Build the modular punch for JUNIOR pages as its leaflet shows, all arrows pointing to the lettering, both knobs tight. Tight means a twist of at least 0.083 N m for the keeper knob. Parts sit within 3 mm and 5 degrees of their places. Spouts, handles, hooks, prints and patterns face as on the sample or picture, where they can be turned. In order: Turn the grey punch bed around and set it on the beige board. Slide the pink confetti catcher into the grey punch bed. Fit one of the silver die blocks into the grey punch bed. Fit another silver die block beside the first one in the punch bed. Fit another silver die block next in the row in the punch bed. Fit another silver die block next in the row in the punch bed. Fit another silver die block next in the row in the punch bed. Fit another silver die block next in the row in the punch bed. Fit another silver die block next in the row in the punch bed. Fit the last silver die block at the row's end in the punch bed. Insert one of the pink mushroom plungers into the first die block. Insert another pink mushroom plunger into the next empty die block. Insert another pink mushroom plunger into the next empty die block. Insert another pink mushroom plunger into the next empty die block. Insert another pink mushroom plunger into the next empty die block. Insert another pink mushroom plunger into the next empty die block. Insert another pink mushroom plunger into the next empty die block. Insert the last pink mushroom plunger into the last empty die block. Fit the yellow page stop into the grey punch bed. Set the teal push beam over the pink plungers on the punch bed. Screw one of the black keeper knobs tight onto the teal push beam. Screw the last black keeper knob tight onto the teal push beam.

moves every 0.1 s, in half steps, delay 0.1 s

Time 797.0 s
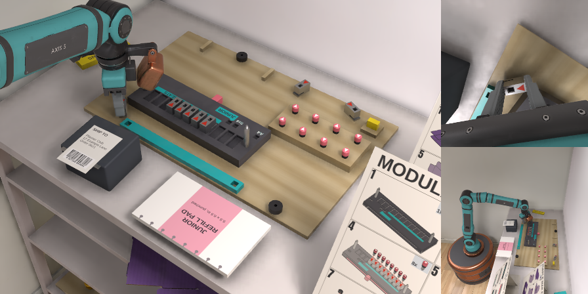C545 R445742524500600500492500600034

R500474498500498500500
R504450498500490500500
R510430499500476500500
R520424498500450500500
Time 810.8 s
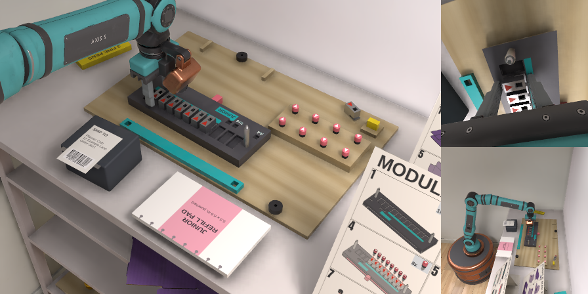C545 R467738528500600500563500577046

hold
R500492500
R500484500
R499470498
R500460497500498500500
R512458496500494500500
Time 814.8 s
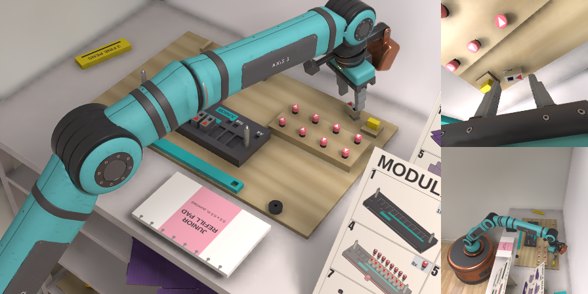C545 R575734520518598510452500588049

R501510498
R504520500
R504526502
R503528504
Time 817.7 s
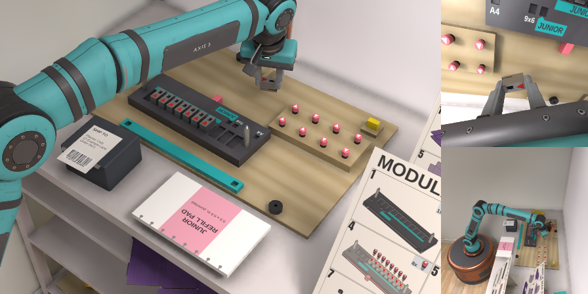C545 R529727526506598520403500525034

R346496513500424500500
R346496513500424500500
R346496513500426502500
R348496513500426502500
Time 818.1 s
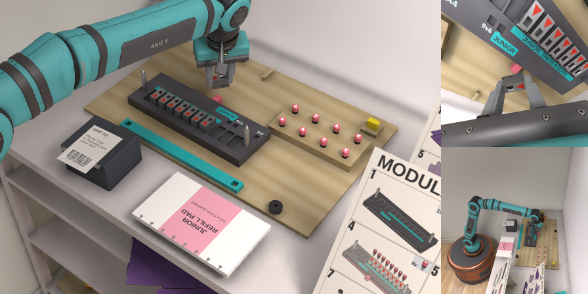C545 R498727529495598520404501473034

R349498514499428502500
R357496512499432502500
R380500510499442502500
R408504507499454502500
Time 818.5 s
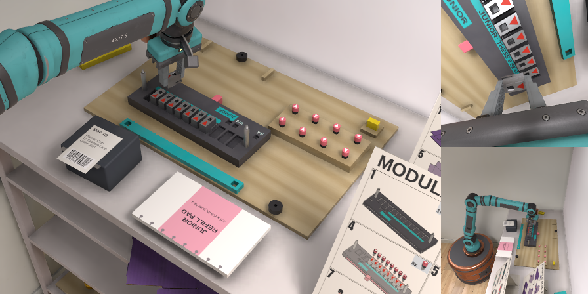C545 R472727531487598516424500435034

R444512505499472501500
R470514503500486500500
R489510499
R496504498501498502500
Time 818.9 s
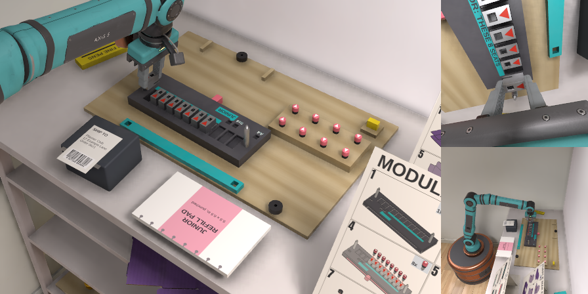C545 R462729532484598513437500423034

hold
hold
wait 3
R500498497
hold
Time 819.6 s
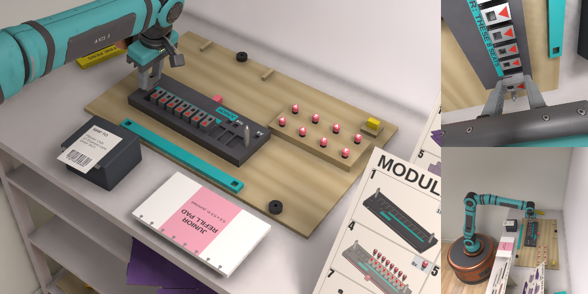C545 R462730532483598513437500422034

hold
hold
R500502497
R500510497500500497500
R499518498
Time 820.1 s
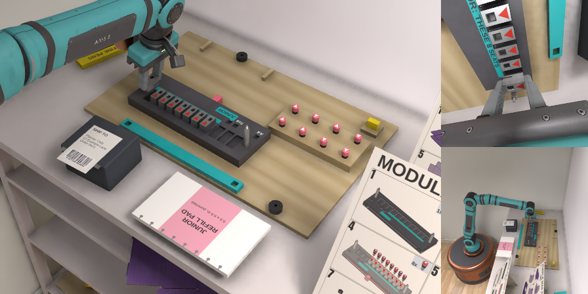C545 R462730532483598513437500422034

R499524498
R499524498
R499522498
R499516498
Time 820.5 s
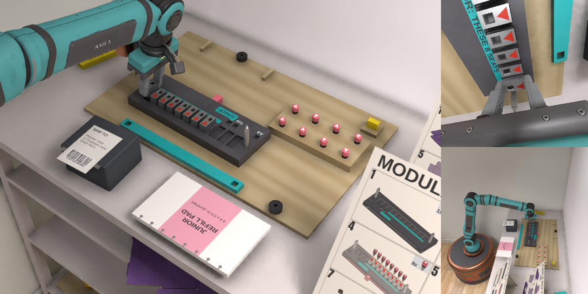C545 R462735532484598513437500422034

R499512498
R499508498
R499506498
hold
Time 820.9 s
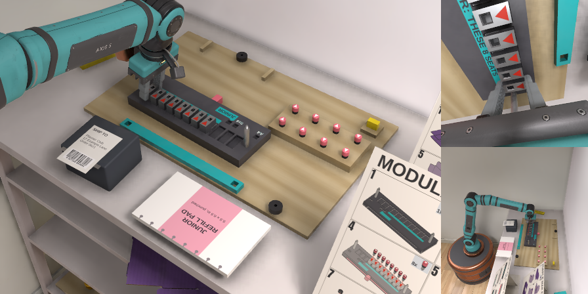C545 R462737532484598513437500422034

hold
hold
R499500498500500500512
hold
hold
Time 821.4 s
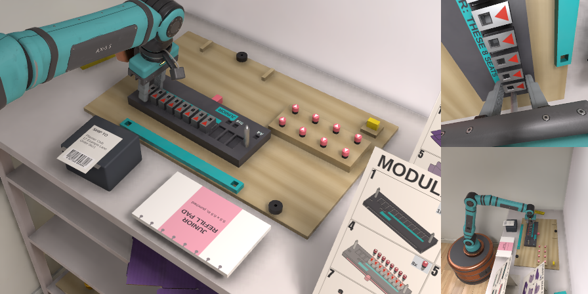C545 R462738532484598513437500422046

hold
R499494498
R499486498
R499476498
R500464500
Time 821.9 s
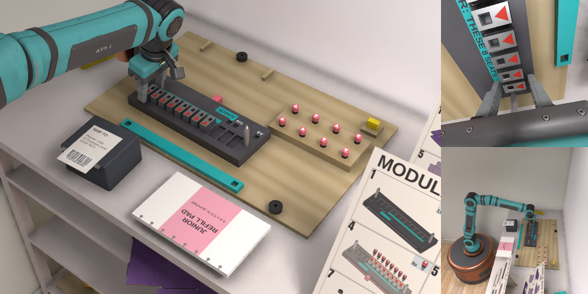C545 R462738532484598513437500422046

R507458497
R519458492499498498500
R543468483497498497483
R572482475496498495500
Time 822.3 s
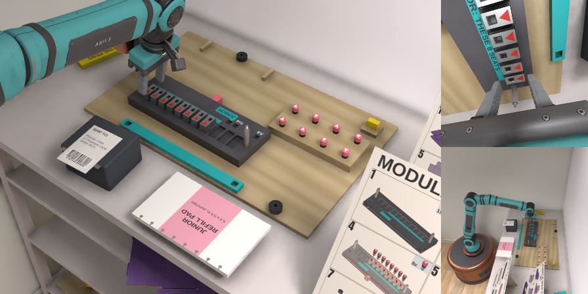C545 R463731532484598513437500422046

R602494464495496494500
R628498455494496492500
R641498450493496491500
R646498448491496489500
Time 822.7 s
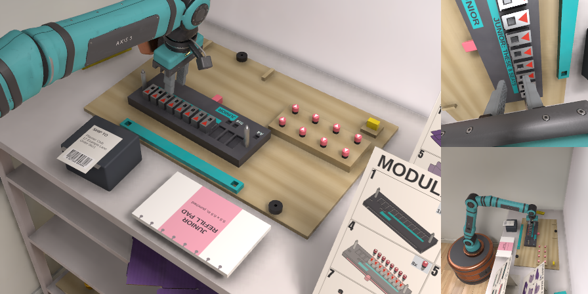C545 R480729526487599510439500421029

R647500448492496489500
R646498448492494489500
R645498450492494489500
R642498451493496490500
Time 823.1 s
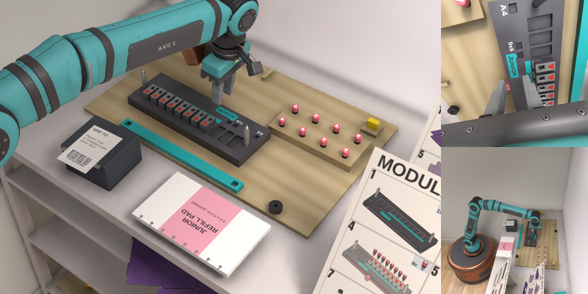C545 R506729517493600505441500419029

R628500456493496490500
R606502462496498491500
R572508474497498492500
R541512486
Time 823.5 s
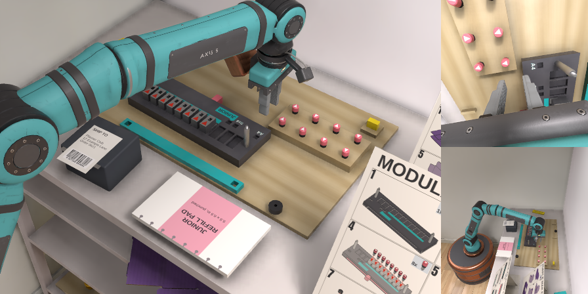C545 R528730510497600501443500418029

R518514495498498497500
hold
hold
hold
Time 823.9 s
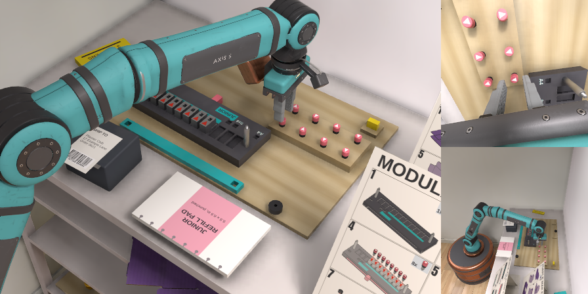C545 R536732507500600500444500417029

hold
R497498499
hold
R496498501
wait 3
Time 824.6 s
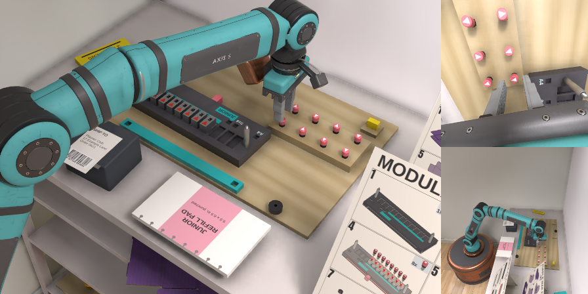C545 R536733507500600500444500417029

R497502499
R497506499500502500500
R497514499
R497518499
R497520499
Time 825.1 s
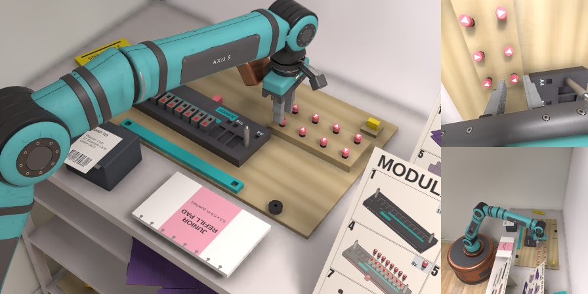C545 R536734507500600500444500417029

R497518499
R497514499
R497508499
hold
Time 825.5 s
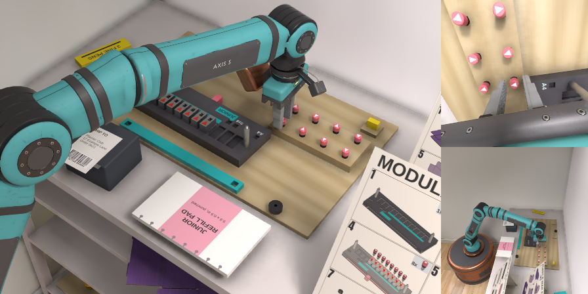C545 R536738507500600500443500418029

hold
R497498499500500500480
hold
hold
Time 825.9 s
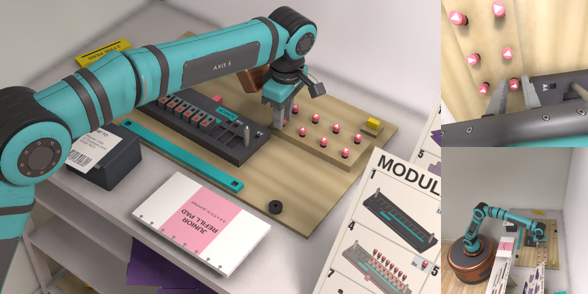C545 R536739507500600500443500418015

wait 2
R499496498500506500495
R499494498500510500500
R497494500500510500500
R497490500
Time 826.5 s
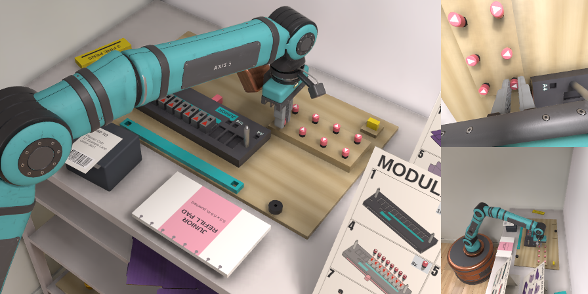C545 R536739507500600500442500419013

R497484500
R497476500
R497466500
R496454501
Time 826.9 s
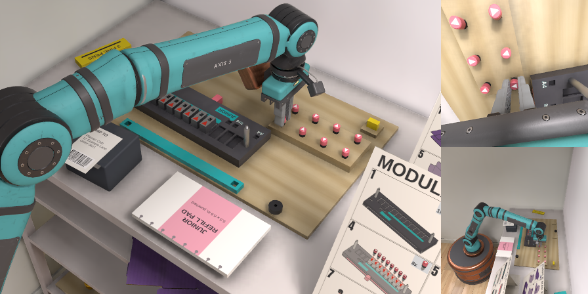C545 R536737507500600500439500421013

R487440500
R474432499
R450442498502502499500
R425462497
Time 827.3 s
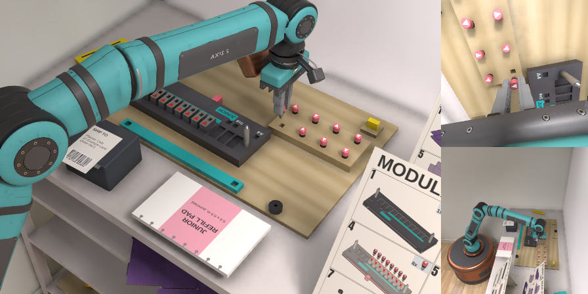C545 R534727508500600500439500421013

R396482497500502500500
R378490496500502500500
R374496497
R379498496500502500500
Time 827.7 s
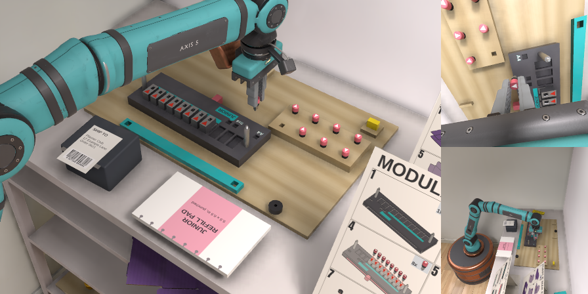C545 R518723507500600500438500421013

R401502497
R422506498
R453512499
R476514499
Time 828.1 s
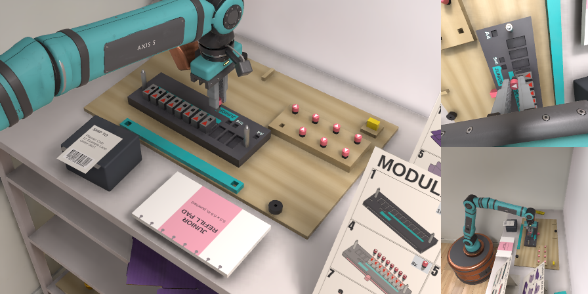C545 R501723507501600500437500422013

hold
R496502498
R497498500500502500500
hold
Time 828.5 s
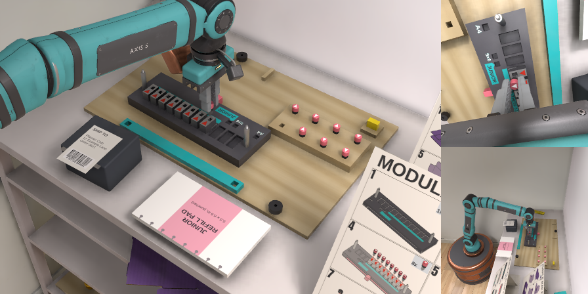C545 R496726507500600500437500422013

hold
R499502498500496500500
R497506497500494500500
R497512497
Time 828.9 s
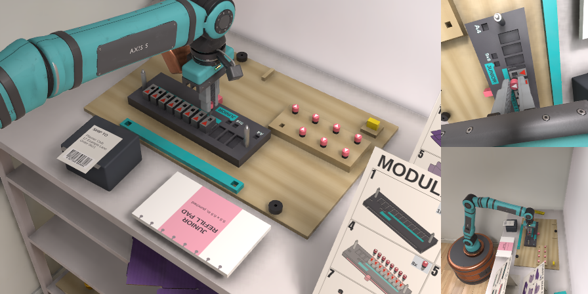C545 R496726507500600500437500422013

R497514500
R497516500
R497518500
R499518498
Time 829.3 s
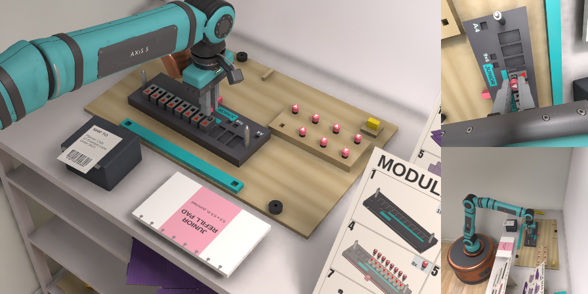C545 R496728507500600500439500421013

R499516498
R499512498
R497508500
hold
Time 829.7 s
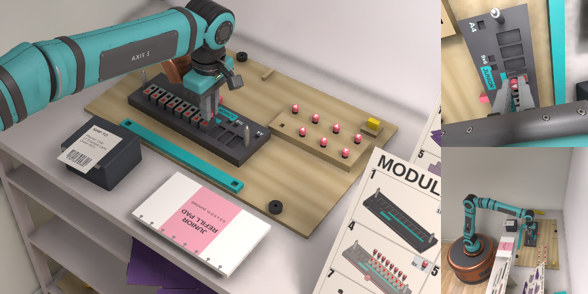C545 R496732507500600500439500421013

hold
hold
R499500498500500500513
hold
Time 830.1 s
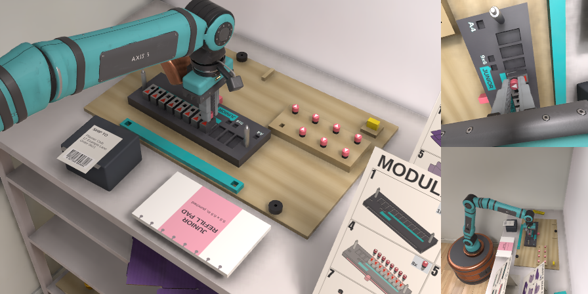C545 R496733507500600500439500421018

hold
hold
R497494500
R497486500
R497476500
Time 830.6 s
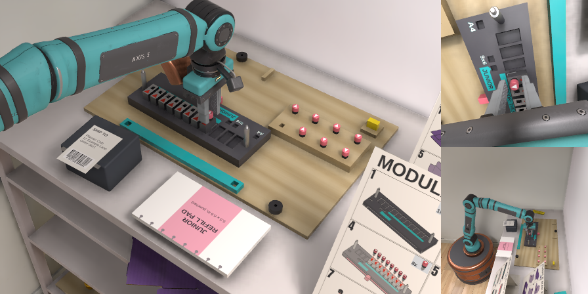C545 R496733507500600500439500421026

R499464498
R506458501
R518460504500498500500
R543472510500496500503
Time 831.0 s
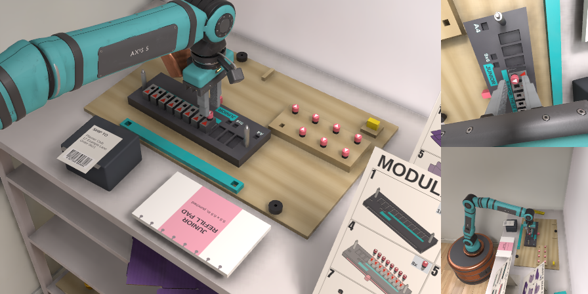C545 R497727507500600500439500421026

R572486518500492500500
R604494524500488500500
R627496531500486500500
R640500531500486500500
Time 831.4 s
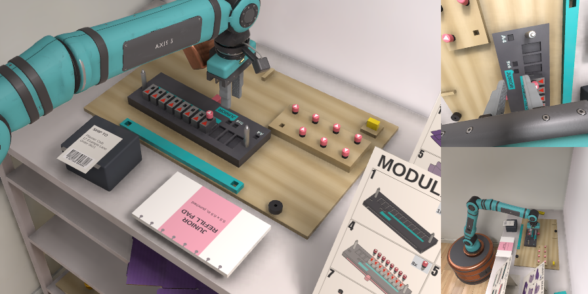C545 R511724510500600500443500418029

R642504532500486500500
R628514529502486499500
R606530524501488497500
R575538517501492497500
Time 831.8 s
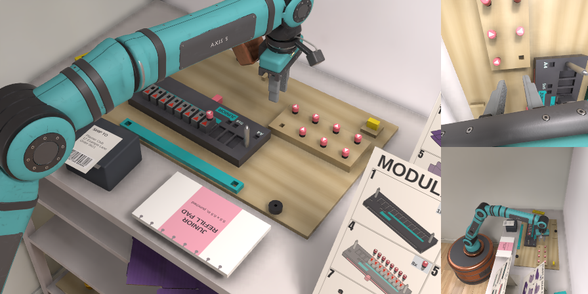C545 R533725515499600500450499414029

R542534509
R518522504
hold
hold
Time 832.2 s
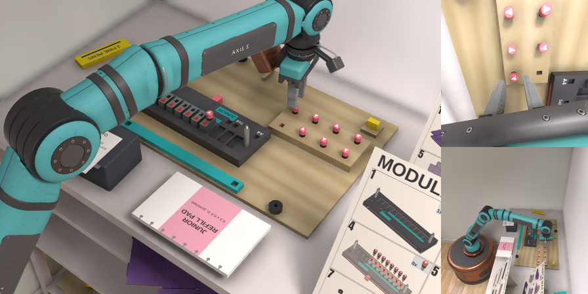C545 R543732518500600500453500412029

hold
R497502499500498500500
R497508499
R499514498
R499518498
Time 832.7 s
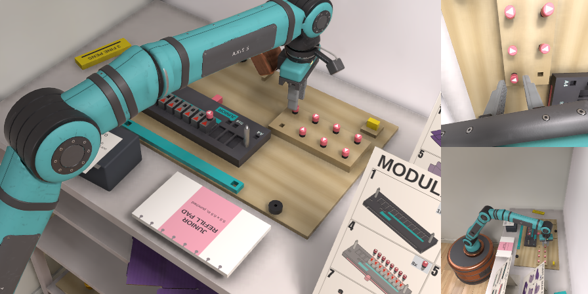C545 R544734518500600500454500411029

R497520499
R497520499
R497514499
R497508499
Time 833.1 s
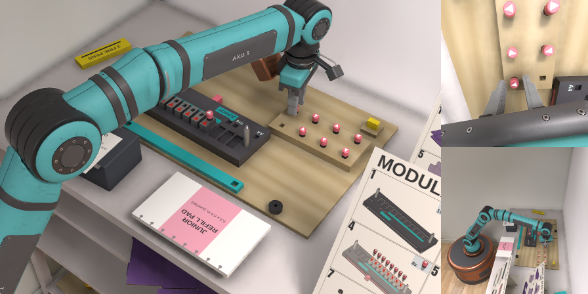C545 R544738518500600500454500411029

hold
R497498499500500500479
hold
hold
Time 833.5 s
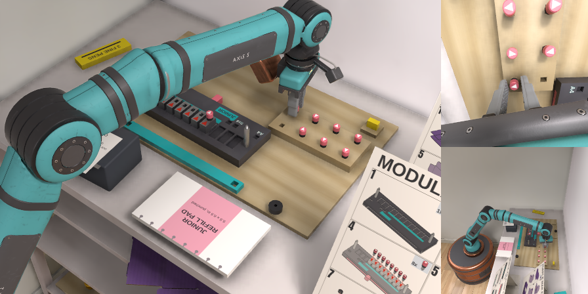C545 R544739518500600500454500411014

hold
R497496499499504498500
R497496499499518498495
R497494499500534500500
R497494499500530500500
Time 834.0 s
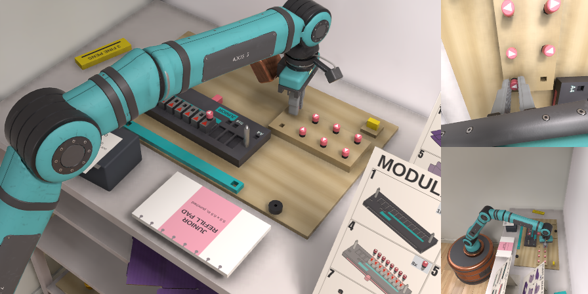C545 R544739518500600500451500413013

R497492499
R497484500
R497476500
R497464500
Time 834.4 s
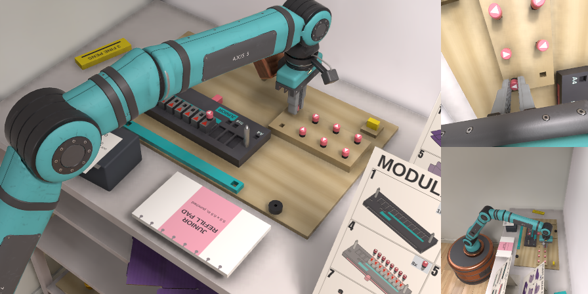C545 R544738518500600500440500420013

R496454501
R486434498
R469420496500502500500
R440428490
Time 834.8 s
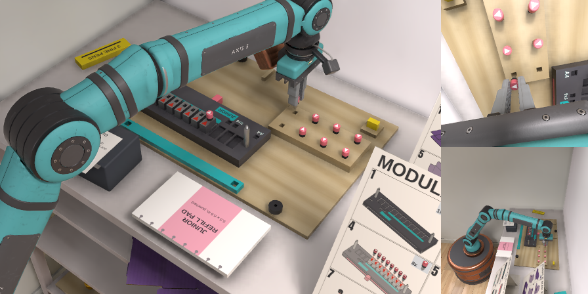C545 R543732518500600500440500420013

R409450486
R381476483
R361488481500502500500
R352496478
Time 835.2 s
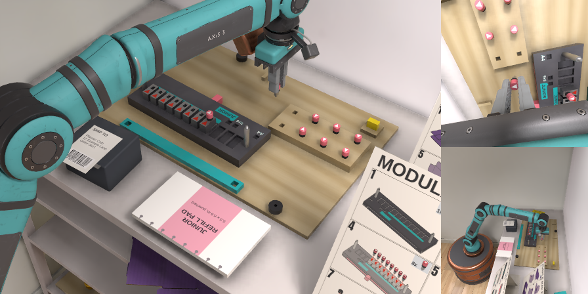C545 R532721516500600500439500421013

R352498479
R366498481501502502500
R384498485
R414508489
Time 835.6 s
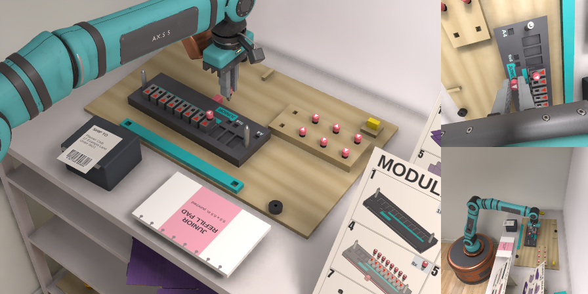C545 R504721512501600500438500422013

R444518491
R472526494
R488524497
R496514498
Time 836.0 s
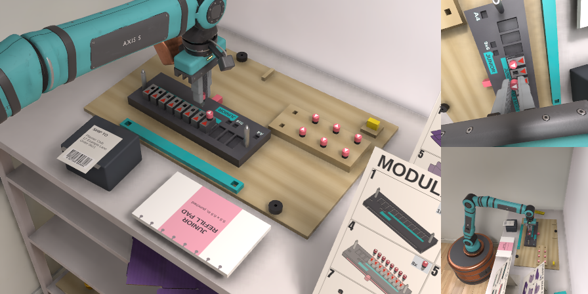C545 R492724510500600500437500422013

hold
R499498498
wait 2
R499502498499498498500
R499508498499496498500
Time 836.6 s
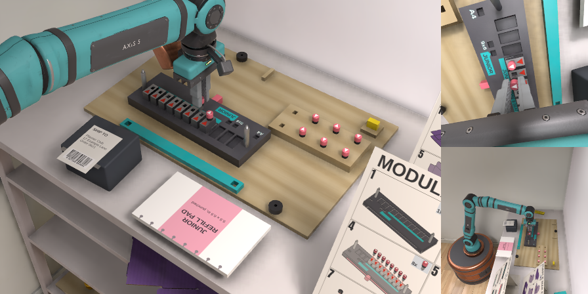C545 R492726510500600500438500422013

R499512498
R499516498
R499516498
R499518498
